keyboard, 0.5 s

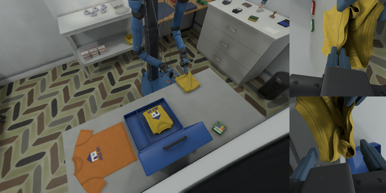R 245 1040 894, 58 3 -82, 1 -100 -3, 94. L 339 995 922, 7 42 -90, -10 90 41, 6. Base. Camera 1823, -6 83 55, 100 8 0

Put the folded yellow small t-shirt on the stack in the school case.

R> d20 f2 s30 k1
